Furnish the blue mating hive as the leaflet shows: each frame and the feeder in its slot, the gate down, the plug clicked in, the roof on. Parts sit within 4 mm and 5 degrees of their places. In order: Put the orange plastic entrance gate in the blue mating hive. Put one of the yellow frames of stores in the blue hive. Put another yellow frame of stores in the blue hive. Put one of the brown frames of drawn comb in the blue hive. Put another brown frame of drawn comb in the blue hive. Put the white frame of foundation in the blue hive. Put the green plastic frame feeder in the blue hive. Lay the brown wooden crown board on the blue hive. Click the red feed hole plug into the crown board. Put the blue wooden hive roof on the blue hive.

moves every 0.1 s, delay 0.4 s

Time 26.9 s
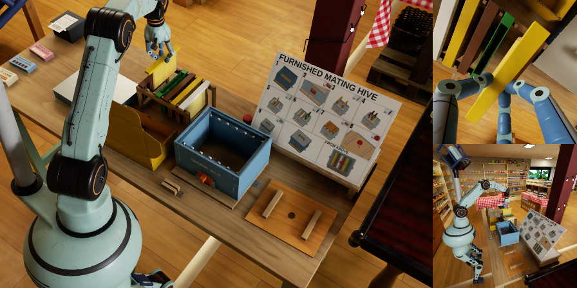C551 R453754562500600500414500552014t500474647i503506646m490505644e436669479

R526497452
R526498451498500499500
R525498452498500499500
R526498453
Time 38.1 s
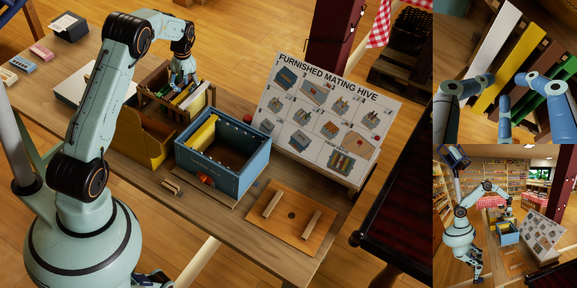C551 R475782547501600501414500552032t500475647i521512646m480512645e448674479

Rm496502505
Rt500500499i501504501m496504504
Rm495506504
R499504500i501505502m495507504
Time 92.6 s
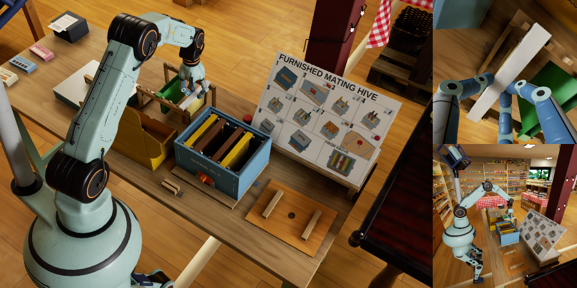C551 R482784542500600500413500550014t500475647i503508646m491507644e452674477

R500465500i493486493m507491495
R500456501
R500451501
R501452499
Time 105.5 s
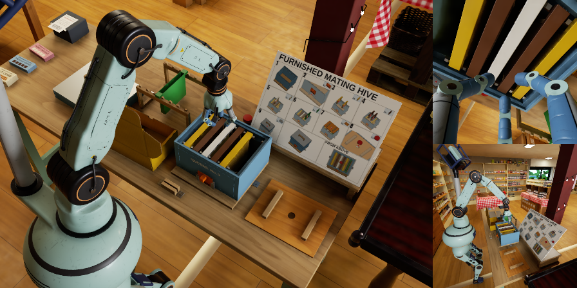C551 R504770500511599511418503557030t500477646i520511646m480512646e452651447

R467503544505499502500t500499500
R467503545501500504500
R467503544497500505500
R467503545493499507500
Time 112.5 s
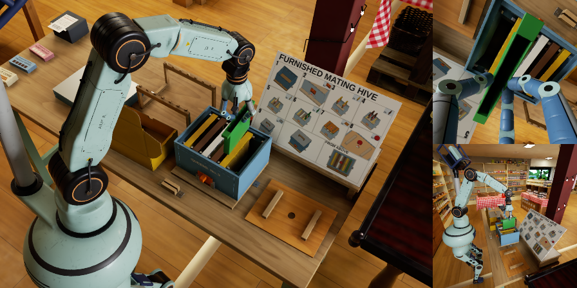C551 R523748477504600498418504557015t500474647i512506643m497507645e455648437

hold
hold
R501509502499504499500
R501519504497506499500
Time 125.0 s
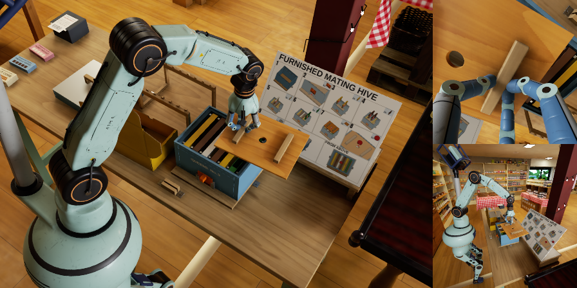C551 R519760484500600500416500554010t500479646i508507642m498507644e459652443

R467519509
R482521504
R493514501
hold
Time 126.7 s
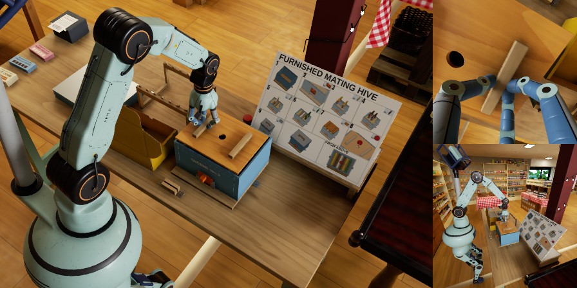C551 R493774496499600494422503563010t500479646i508507642m498507644e453653451

R499506500500500497500
R498506500500500497500
hold
hold
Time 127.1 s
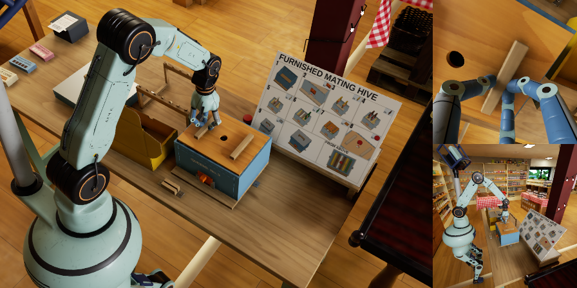C551 R495776496500600494422503563010t500479646i508507642m499507644e454654452

R500500500
hold
R500501500t500526486i477485481m525481475
Rt500509496i491494495m510493493
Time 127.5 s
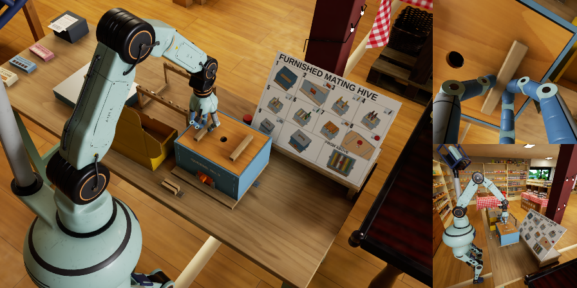C551 R494778496503600495423505563010t500479646i508507642m498507644e453654453

Rt500499500i501500500m499500500
Rt500497500i503502500m497502500
Rt500495500i504503500m496502500
Rt500487500i513507502m480509501
Rt500487500i514507503m475510501
Rt500495500i512505503m473510501
Rt500503500i507503502m477507501
Ri504502501m482505501
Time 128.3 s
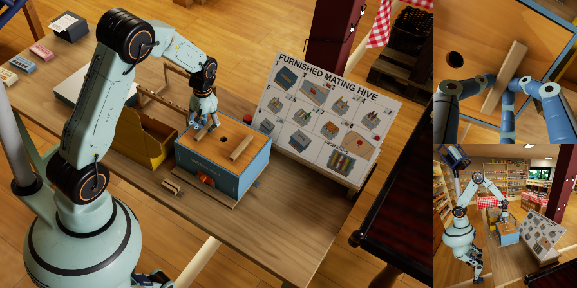C551 R494778496503600494422506563018t500474646i511509643m495509644e453655453

Ri504502501
Ri504502501m492502501
Ri504501501m496501502
R500502500500500500500i504501501m498501502
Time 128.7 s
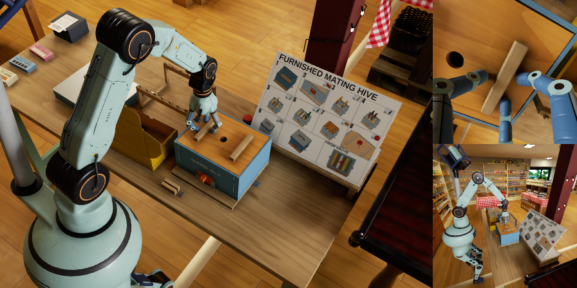C551 R494778496503600495423506563047t500467646i524514646m470517645e453654453

Rm500500503
Ri503501501m502500503
Ri502501501m503500503
Ri499500500m504499502
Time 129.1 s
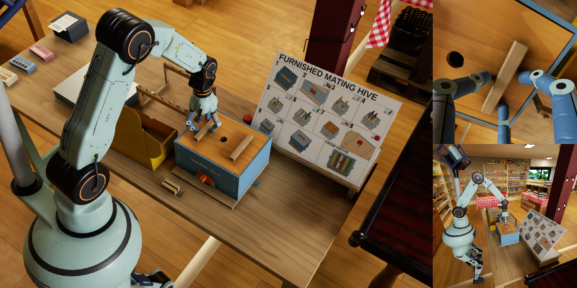C551 R494778496503600495422505563051t500469646i527515646m465518645e453654452

Rm504499502
Rm505499501
Rm506499501
Rm507499501
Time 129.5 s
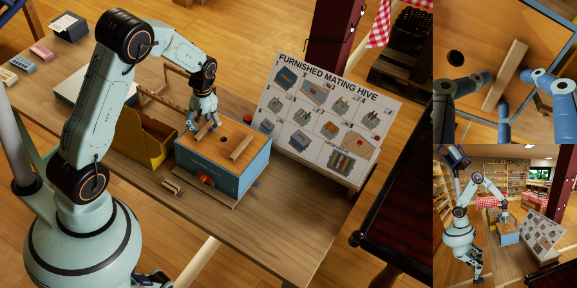C551 R494777496503600496423505563051t500469646i528516647m467517647e453654452

Ri499500500m508498500
Rm508498500
Rm509498499
R499502498m509498499
R499493498m509498499
R501481500500501500500m506498499
R506474506504505496500m499500499
R511476512508509493500m496501500
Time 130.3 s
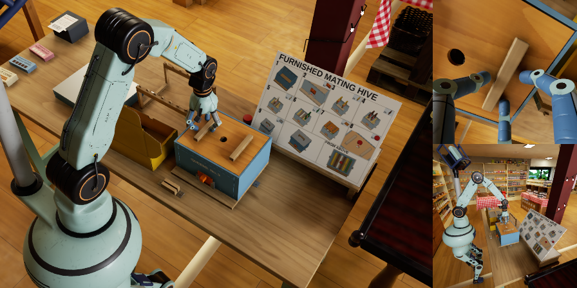C551 R494777496503600496423505563046t500469646i527516647m474516647e453654452

R515483517511510492500m495501500
R518491519513509492500
R519497520514509492500
R519500521514509492500m499500500
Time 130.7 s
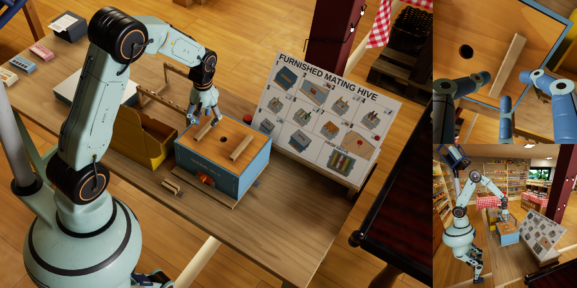C551 R497768499508600502428505569044t500469646i527516647m477515646e449650447

R520503522514510493500
R522506524514510494500
R525510527513511496500
R528513531512513498500
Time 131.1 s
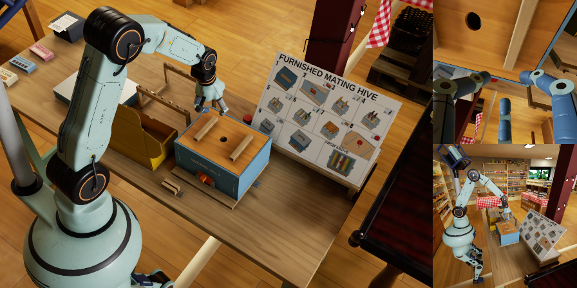C551 R505765508521596519438498579046t500469646i527516647m474515647e449649447

R531517534509515501500
R532520534506516505500
R527523530501515508500
R522526524496513510500
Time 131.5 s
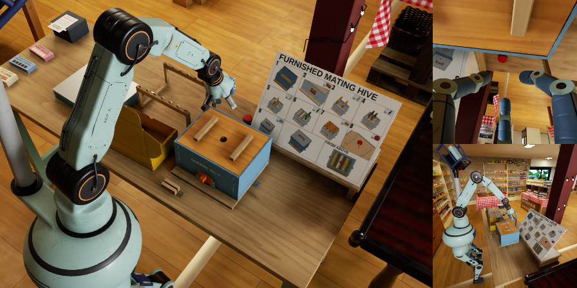C551 R517769520531589532453485587046t500469646i527516647m473515647e455655453

R517527517493512510500
R513527512492511510500
R509527509491510511500
R507528506490510511500
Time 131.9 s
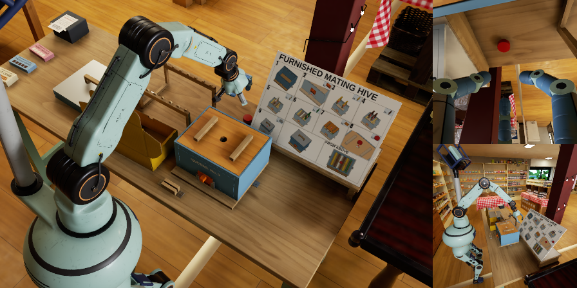C551 R528778534527593526475480595046t500469646i527516647m473515647e465670464

R506530504490511509500
R504530503490511508500
R502529501493508506500
R502526500496506503500
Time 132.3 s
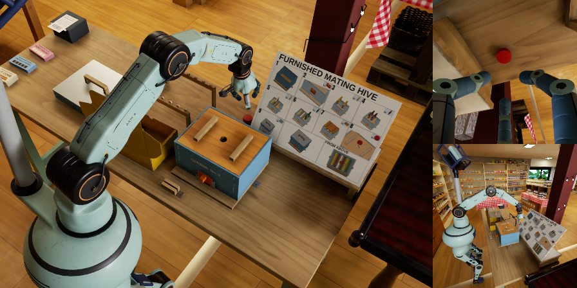C551 R533790537514599509494492599046t500469646i527516647m473515647e473690474

R501515499
hold
hold
R500500500500500500500
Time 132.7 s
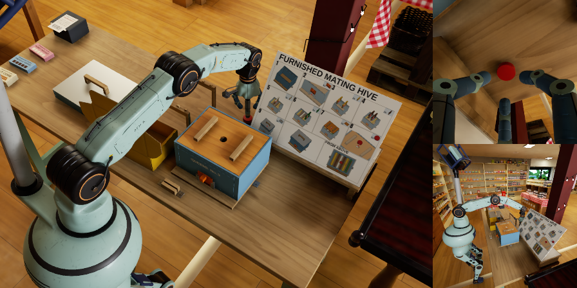C551 R534803538505600497507503600046t500469646i527516647m473515647e477709479

hold
hold
R501508502
R502517503
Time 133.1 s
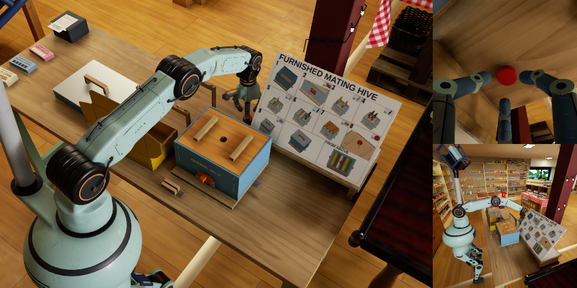C551 R534804537505600496508503600046t500469646i527516647m473515647e478710479

R501520502
R501517501
R500510500
hold
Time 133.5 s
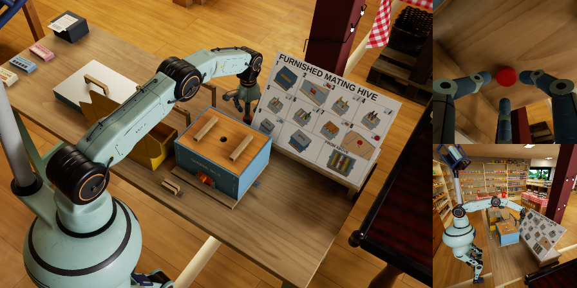C551 R534808538505600496508503600046t500469646i527516647m473515647e478714479

hold
Rt500504501i495497500m505497500
hold
Rt500504500
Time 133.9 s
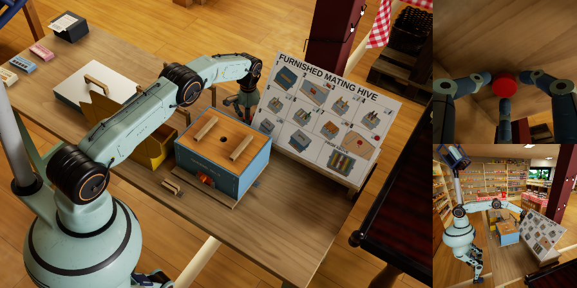C551 R534812538505600496508503600046t500469646i527516647m473515647e478717480

Rt500506500i495497500m505497500
Rt500506500i495497500m505497500
hold
Rt500503498i496497498m504498498
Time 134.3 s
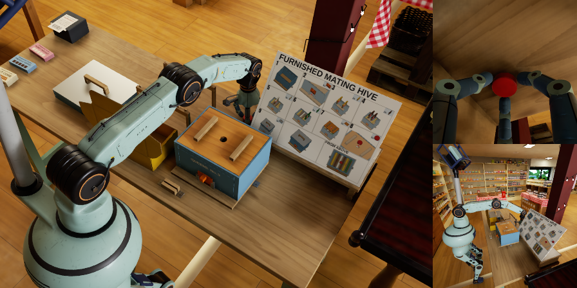C551 R534812538505600496508503600037t500473647i523513647m478513647e478717480

Rt500507496i490494495m509495495
Rt500512494i485491492m515491492
Rt500513495i484490492
hold
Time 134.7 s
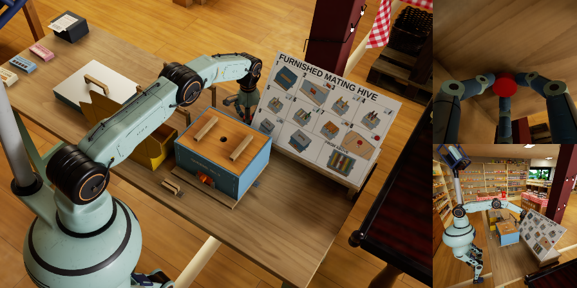C551 R534812538505600496508503600032t500476648i521513648m480512647e478717480

hold
R500490500
R500478500500501500500
R498466499500504500500
R496457498500506501500
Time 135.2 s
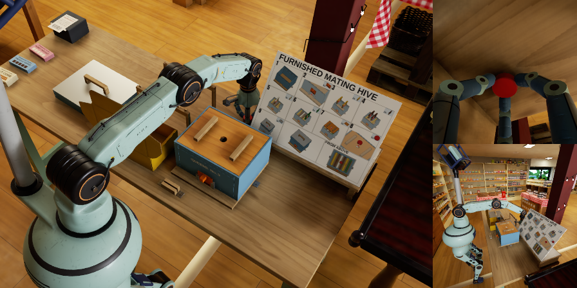C551 R534812538505600496508503600030t500476646i520512647m481511646e478717480

R491454496500507501500
R486454492499508500500
R479458486499509500500
R474462481500509500500
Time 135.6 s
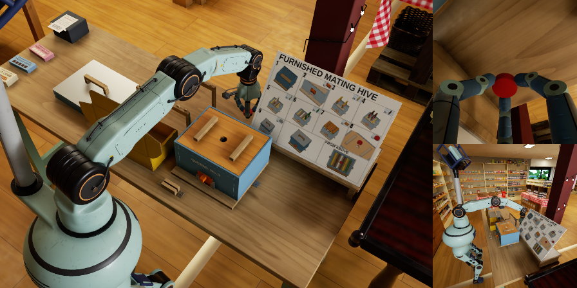C551 R533798538505600497513503599030t500476646i520512647m481511646e477707478

R472468475500508501500
R472472470499508501500
R474475465499509501500
R477478462499509501500
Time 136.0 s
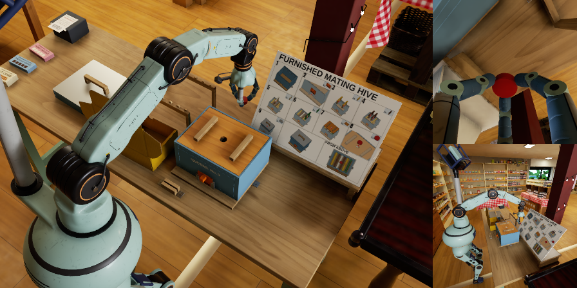C551 R525780532505600496526502597030t500477646i520512647m481511646e470685473

R480481458499508501500
R484484455499508501500
R489488453499508500500
R494492452499508500500
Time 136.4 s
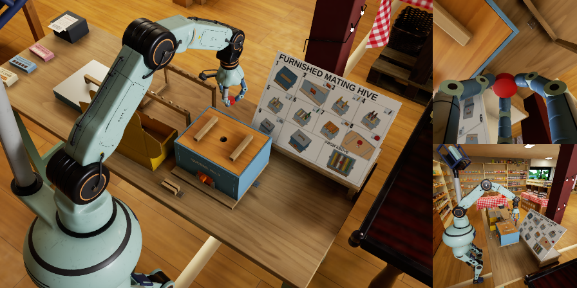C551 R513769517504600496538503592030t500477646i520512647m481511646e462666462

R500500454499508501500
R504509458500508501500
R504517473500506500500
R502519487499504500500
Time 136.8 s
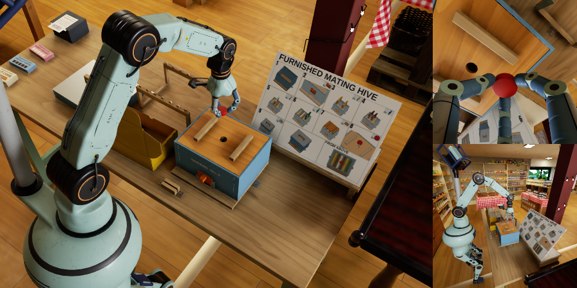C551 R508764497504600495549502587030t500477646i520512647m481511646e455653449

R501513496
hold
hold
hold
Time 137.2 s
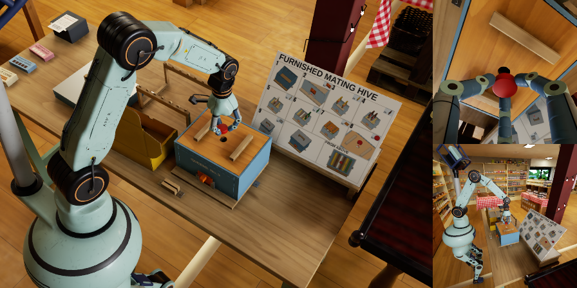C551 R509770484503600495557503582030t500477646i520512647m481511646e456652445

R500507500
R500514499499500501500
R500512499
R500506500
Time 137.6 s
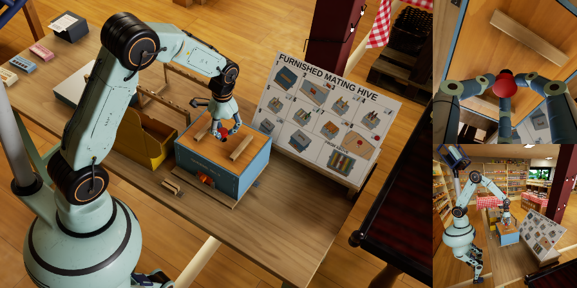C551 R509771484503600494557503582030t500477646i520512647m481511646e457653446

R500503500
R500503500
R500503500
R500503500
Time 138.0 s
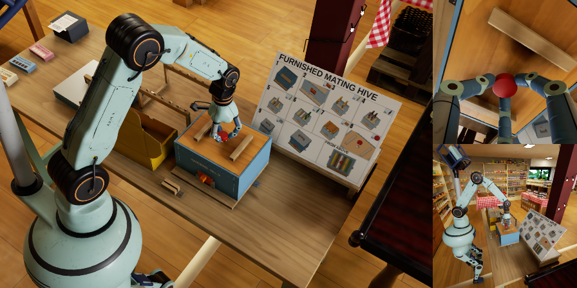C551 R510775484502600493557504582030t500477646i520512647m481511646e459655447

hold
hold
R500502500t500515493i481487489m518489490
R500504500t500525487i469481478m530482480
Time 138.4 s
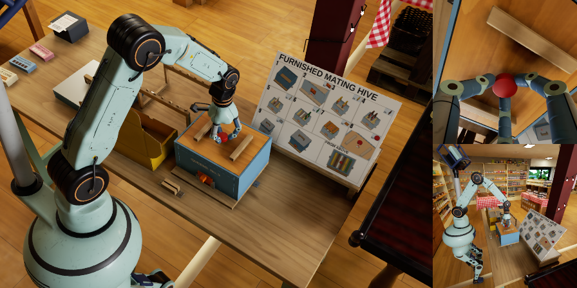C551 R510776484502600493557504582030t500477646i520512647m481511646e460655448

R499505500t500533480i462477468m537478470
R499507500m538478469
R500509500i462476468
R500511500
R500512500i462476469
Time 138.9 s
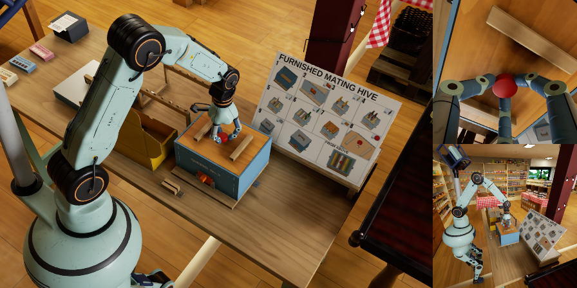C551 R510777484502600493557504582029t500477646i520512646m481511646e460655448

R500513500
R500514500
hold
hold
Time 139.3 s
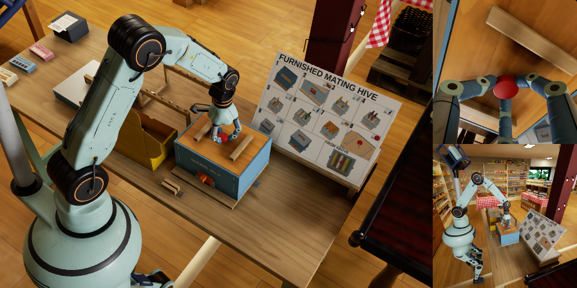C551 R510777484502600493557504582028t500479644i519514646m481512646e460656448

hold
R500510500
R500506500
R500502500
R500499501
R500499501
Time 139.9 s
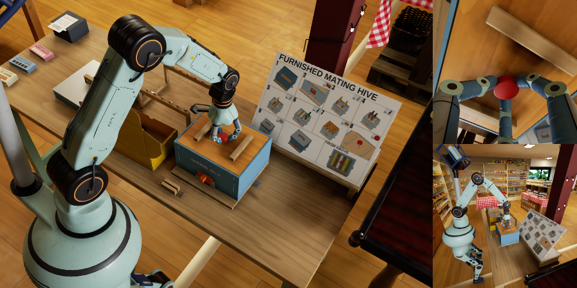C551 R510778484502600493557505582028t500480644i519514646m481512646e460656448

hold
hold
Rt500517493i478486488m522487488
Rt500500499i499500500m501500500
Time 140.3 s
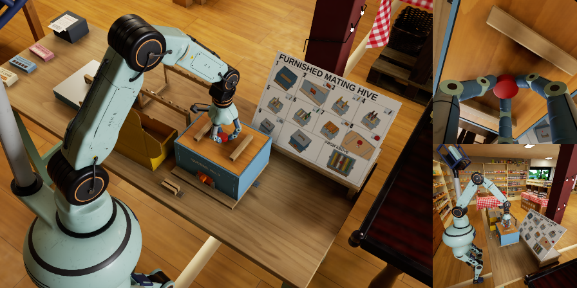C551 R509777484501600493557505582028t500479645i519513646m481512646e460656448

Rt500498500i502501500m498501500
Rt500496500i503502500m497502500
Rt500494500i506503499m494504499
Rt500492501i507502500m493504500
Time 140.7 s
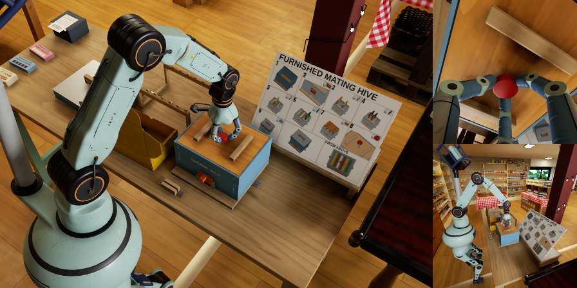C551 R510777484502600493557504582030t500478645i520513646m481512646e460655448

Rt500495501i505501500m495502500
hold
hold
hold
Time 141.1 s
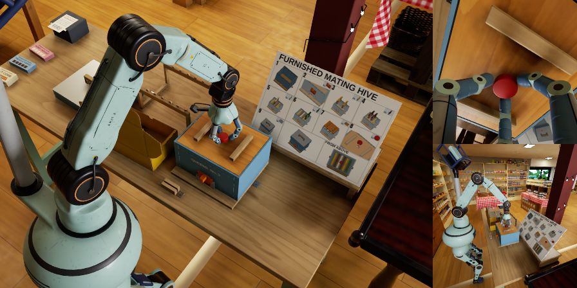C551 R510777484502600493557504582043t500471645i525516646m475515646e460655448

R500493499504499500500t500511500i491494500m509495500
R501487499507499501500
R501489499t500511500i490494500m510494500
Rt500510500i490494500m510494500
Rt500507497i490494495m510494495
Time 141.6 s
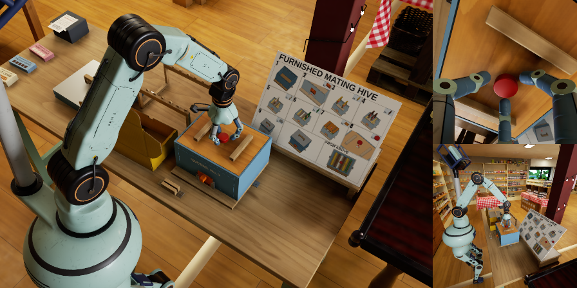C551 R510776484502600496557503582044t500471646i526516646m474515646e459654447

Rt500503500i497498500m503498500
Rt500507497i490494495m510494495
Rt500518491i479488486m521488486
Rt500502499i497498499m503498499
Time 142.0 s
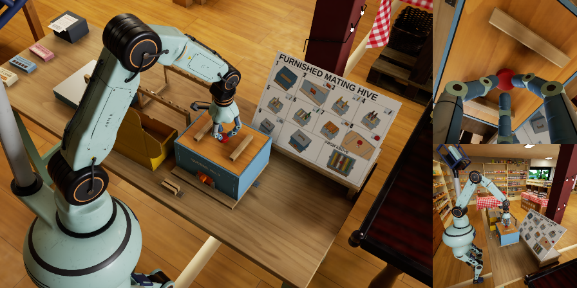C551 R510773484501600500556500583016t500485646i514508646m486508646e458653445

Rt500510495i487493492m513493492
Rt500494503i505504504m495504504
R500501500t500497502i503502502m497503502
R500503500t500494503i506504504m494504504
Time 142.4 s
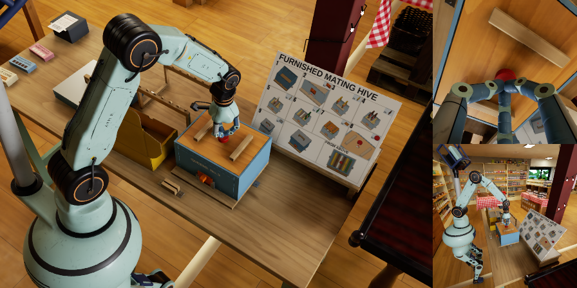C551 R510773484501600500556500583000t500491643i506503642m493503642e458653445

R500504500t500497502
R500505500
R500505500
R500507500
R500509500
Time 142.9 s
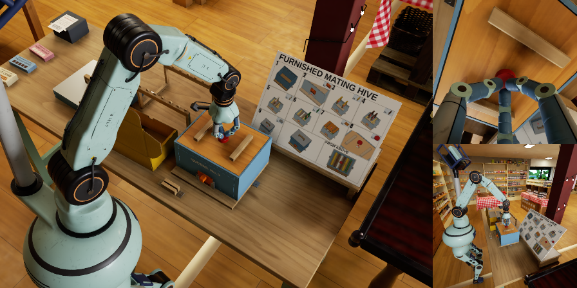C551 R510774484501600500556500583008t500487646i510506645m490506645e459653445

R500511500
R500513500i502501501m499501501
R500515500i501500501m499500501
R500516500t500504499i495497498m505497498
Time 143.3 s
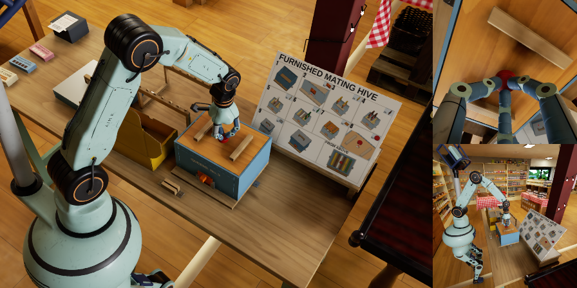C551 R510774484501600500556500583011t500486646i511506646m489507646e459654446

R500517500t500508496i489493494m511493494
Rt500514493i482489489m518489489
Rt500514493i483490488m518489488
Rt500513494i483491488m517490488
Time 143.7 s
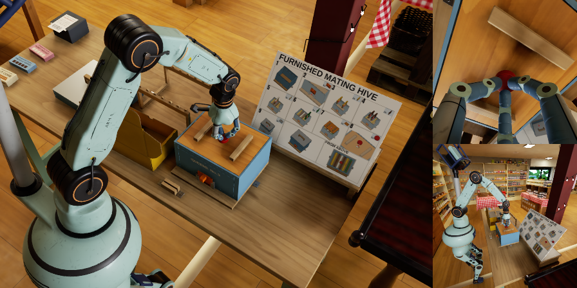C551 R510775484501600500556499583011t500487645i511507645m489507645e459654446

hold
Rt500513494i483491488
R502511503
R502501503t500505498i491496494m509495494
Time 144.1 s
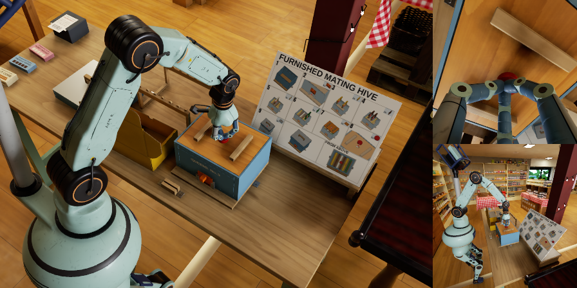C551 R509776483501600499556500583000t500492642i505502642m495503642e459654446

R501488504t500490503i507505502m492505502
R498477508502501499500t500479504i519512504m481512504
R494473512503501498500t500479504i520512504m480512504
R488481524504500497500
R483490536505500497500
R480497544506500496500
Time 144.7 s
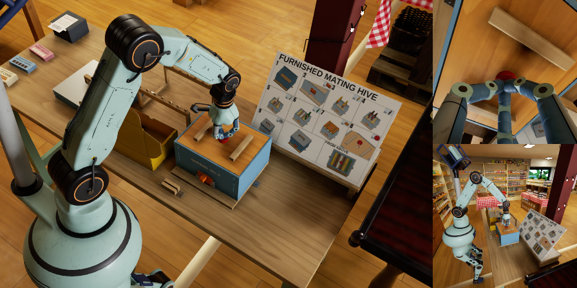C551 R510772484501600500556500583003t500488643i508504642m492504643e457652444

R478500548507500495500
R477501548507500496500
R477502548507500496500
R477502548507500496500
